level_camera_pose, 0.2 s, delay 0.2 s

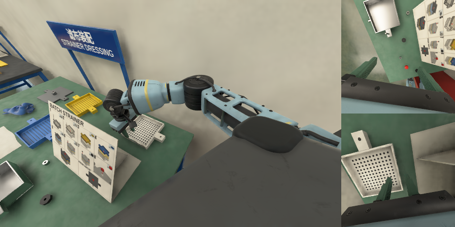R -210 485 337, 0 100 0, -48 0 -88, 34. L -510 207 11, 0 100 0, 85 0 52, 110. Base. Head -32 46. Camera 583, 0 72 70, 100 0 0
R447621334500600500452500412034 L372552253500600500585500552110 B500500500 E500500

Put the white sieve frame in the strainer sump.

R447623334500600500452500412034
